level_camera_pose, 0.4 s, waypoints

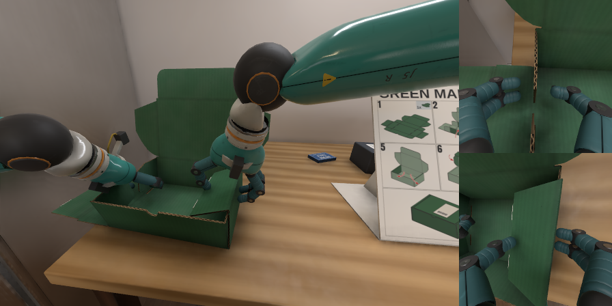R -11 210 290, -22 91 34, 97 25 -4, 59, tips 0 -39 137, 12 38 137, -12 37 138. L -219 238 359, 13 72 68, 98 1 -20, 42, tips 0 30 130, 12 -29 131, -12 -29 131. Base. Head 8 23. Camera 270, 0 39 92, 100 0 0
R497552322478591534597525496059t500500500i500500500m500500500 L445559340513572568598501480042t500500500i500500500m500500500 B500500500 E500500

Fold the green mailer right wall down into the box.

R497553323478591534597524496057t500501500i500498500 L445561340513572568598501480042t500499500 E499500
